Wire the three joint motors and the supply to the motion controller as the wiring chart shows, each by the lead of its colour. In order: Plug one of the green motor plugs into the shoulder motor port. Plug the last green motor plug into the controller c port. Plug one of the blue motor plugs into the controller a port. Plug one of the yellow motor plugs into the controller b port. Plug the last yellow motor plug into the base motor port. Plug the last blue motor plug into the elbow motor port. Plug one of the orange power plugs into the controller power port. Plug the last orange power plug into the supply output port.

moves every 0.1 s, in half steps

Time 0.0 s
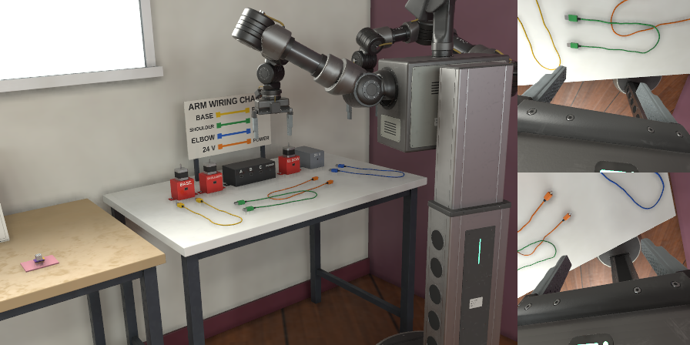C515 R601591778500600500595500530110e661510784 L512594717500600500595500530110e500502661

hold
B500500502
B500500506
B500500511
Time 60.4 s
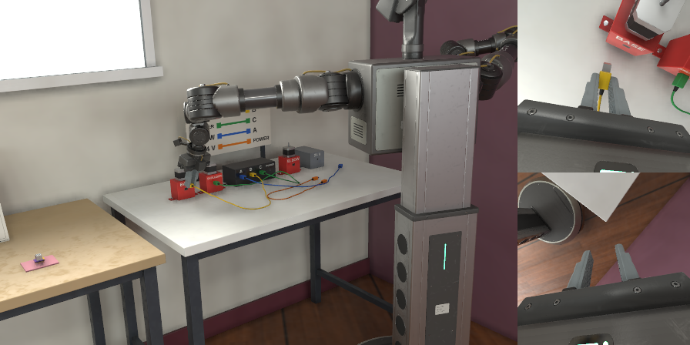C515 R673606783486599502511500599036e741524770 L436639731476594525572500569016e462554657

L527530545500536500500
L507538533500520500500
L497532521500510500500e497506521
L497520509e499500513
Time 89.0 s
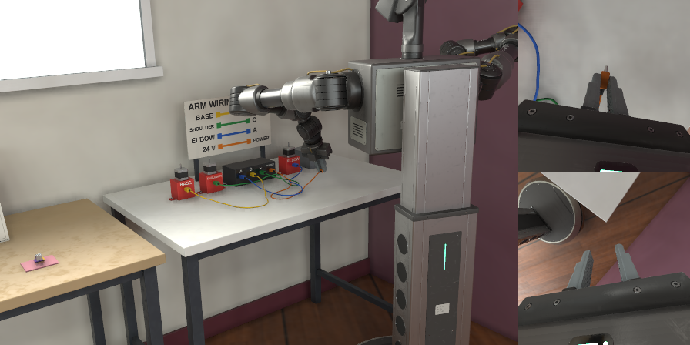C515 R673606783486599502511500599036e741524770 L561643783525588540586500449012e488564733

L512464552500460500500
L519456576498442501500
L526462598498432501500
L530474612501426502500
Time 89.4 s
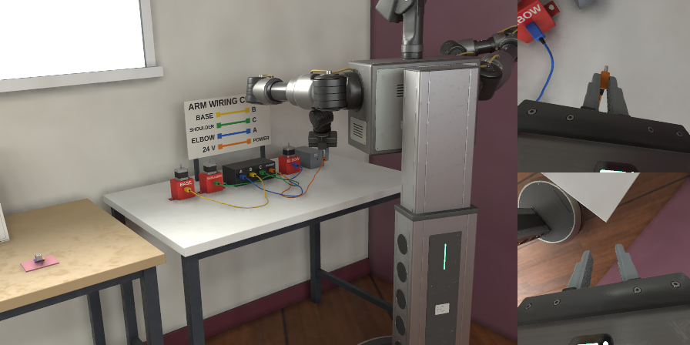C515 R673606783486599502511500599036e741524770 L565635801506589546599499489012e502557747

L530492616501428502500e636484576
L529506615501434502500
L523520605501442502500
L515532588503450501500
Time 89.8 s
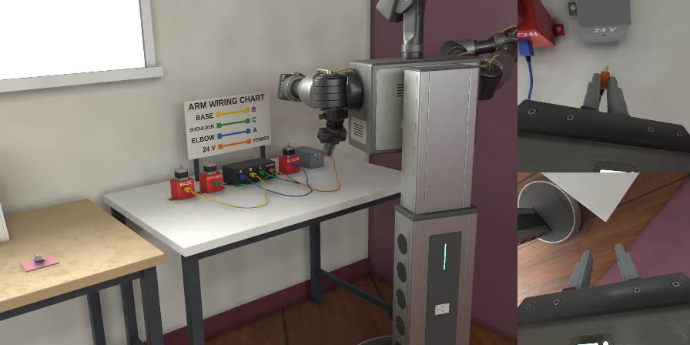C515 R673606783486599502511500599036e741524770 L571637824484589543594500535012e531557760

L503540563503456501500
L493542540502462499500
L488532522500474500500
L489520509501484502500
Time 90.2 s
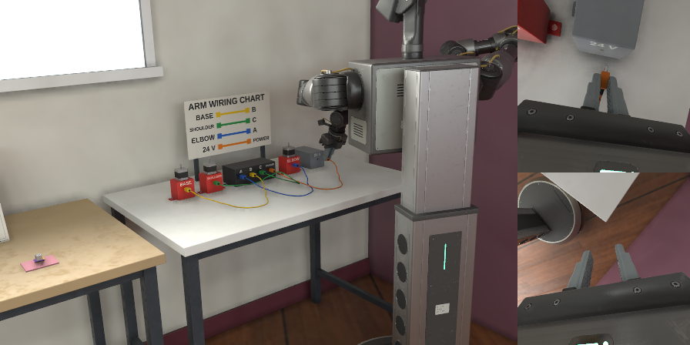C515 R673606783486599502511500599036e741524770 L569645832474589538583500556012e549563762

L495512503
hold
hold
hold
L491500501
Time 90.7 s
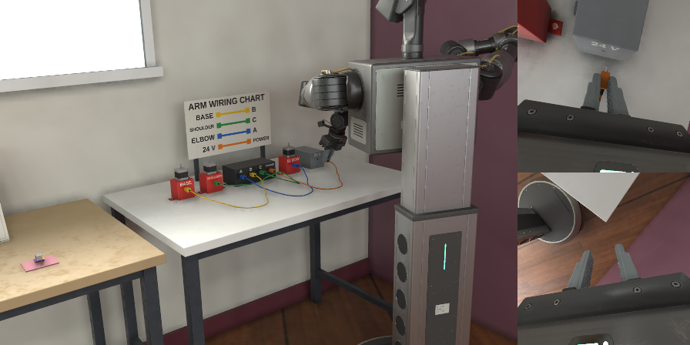C515 R673606783486599502511500599036e741524770 L569646832473588538582500558012e551565762

L485500503
L481500508
L482500512
L484500513
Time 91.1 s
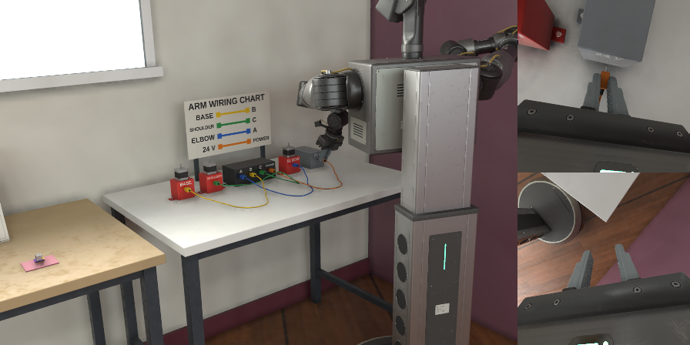C515 R673606783486599502511500599036e741524770 L566646834473588538582500558012e549565762

L488500515
L489498517
L486500519
L485500521
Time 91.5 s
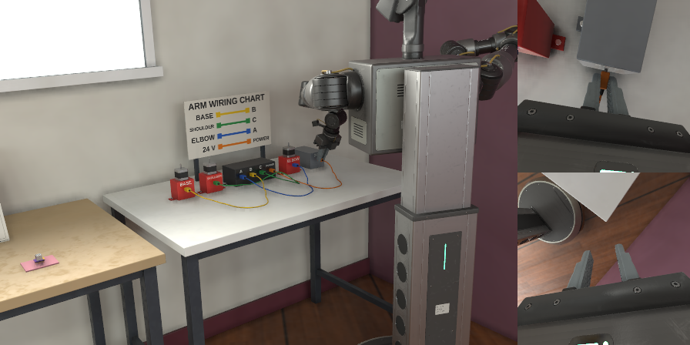C515 R673606783486599502511500599036e741524770 L564646836473589537582500558012e551565762

L484500523
L488500518
L488500515
L494500506
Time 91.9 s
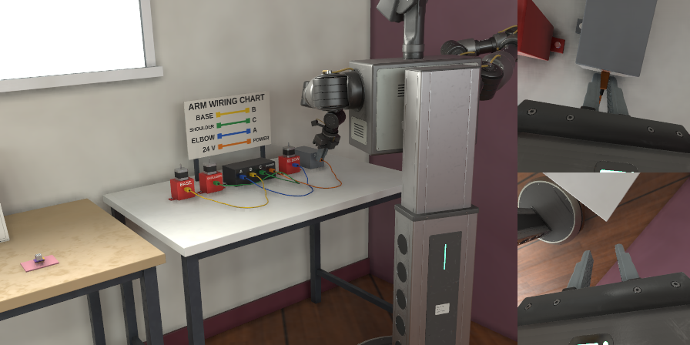C515 R673606783486599502511500599036e741524770 L563646837474589537582500558012e552565762

L501500497
L502500496
hold
hold
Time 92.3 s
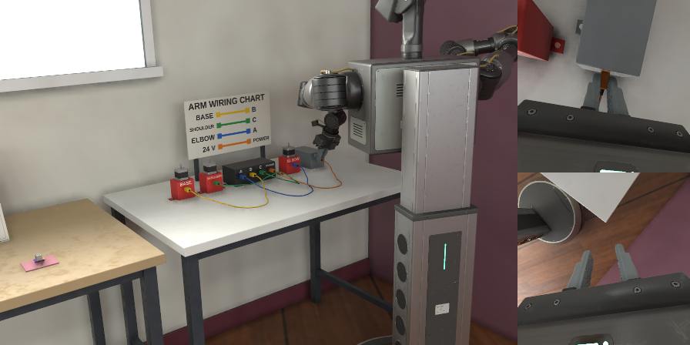C515 R673606784486599502511500599036e741524770 L563646837473588539582500558012e550565762

hold
hold
L500500500499500498515
hold
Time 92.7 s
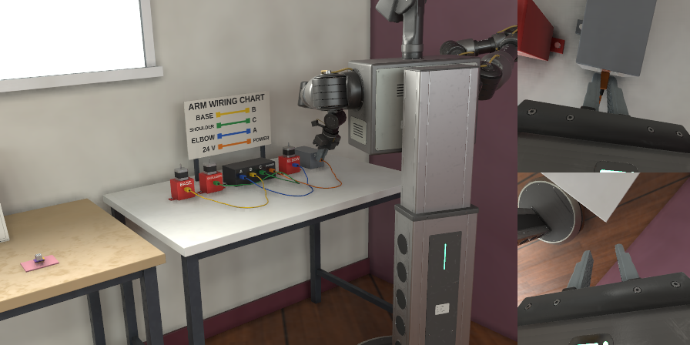C515 R673606783486599502511500599036e741524770 L563646837473588538582500558014e550565762

hold
hold
L500498500
L502488496
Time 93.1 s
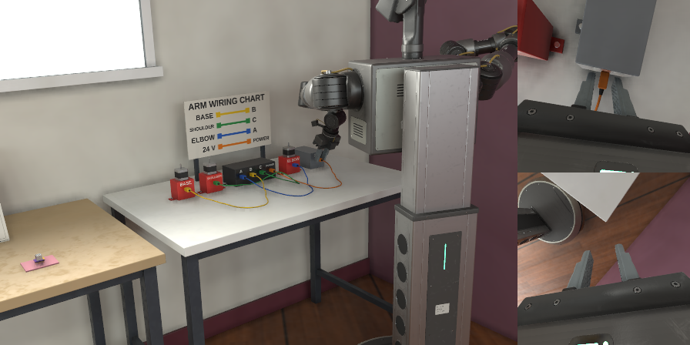C515 R673606783486599502511500599036e741524770 L563646837473589538582500558027e550565762

L505474490500502500500
L512454475500510500500
L518436462500522500504
L521428444500538500500
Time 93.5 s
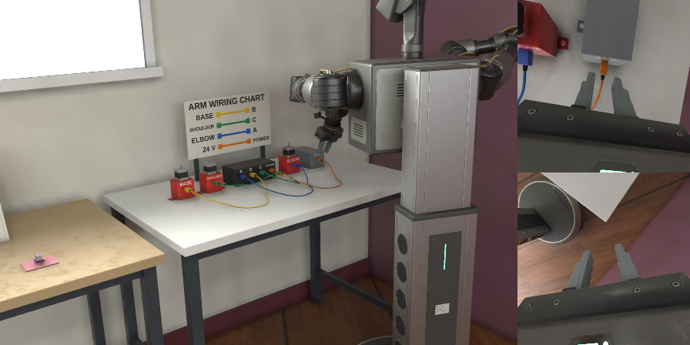C515 R673606783486599501511500599036e741524770 L566637832477588541586499551027e542559762

L520428428500552500522
Re500498500 L522428414500562500500e400442475
L525430407498566501524e409430466
L525434403498566501500e420434466
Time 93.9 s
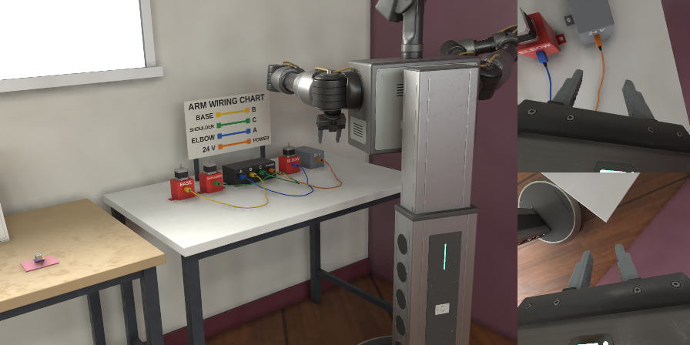C515 R673606783486599501511500599036e741524770 L572619812498588548600500504069e521547757

L524438408497560499514e429452465
L519456430497544499500e451468472
L513470454497530499500
L506486477497516499500
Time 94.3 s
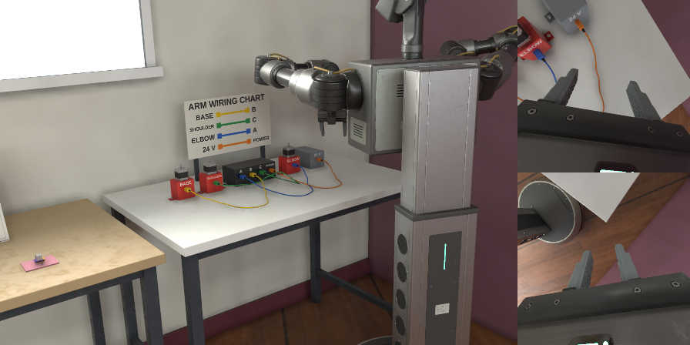C515 R673606783486599502511500599036e741524770 L575611799512588546597500475077e510539751

hold
L502500499500502500500
hold
hold
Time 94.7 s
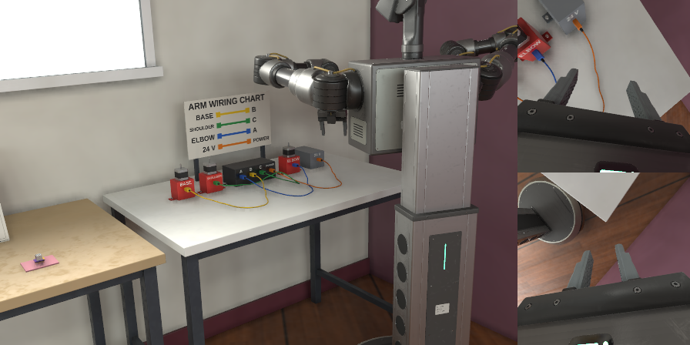C515 R673606783486599502511500599036e741524770 L575610799512588546597500474077e510539751

hold
hold
hold
hold
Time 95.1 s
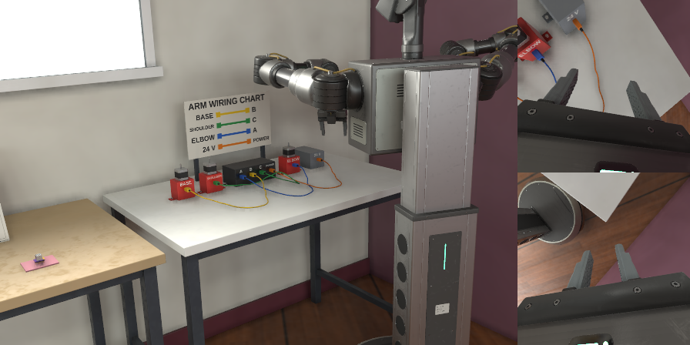C515 R673606783486599502511500599036e741524770 L575610799512588545597500474077e510539751

hold
hold
hold
hold
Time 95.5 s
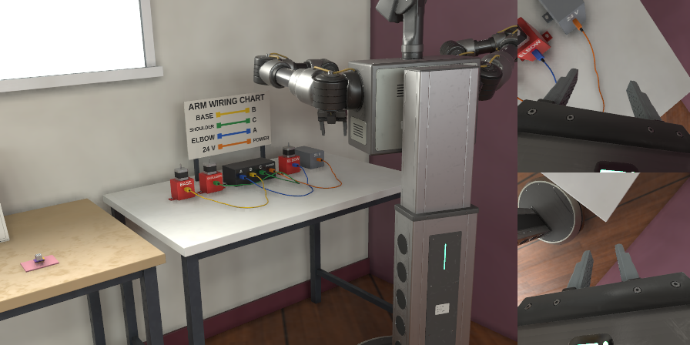C515 R673606783486599502511500599036e741524770 L575610799512588545597500474077e510539751

done
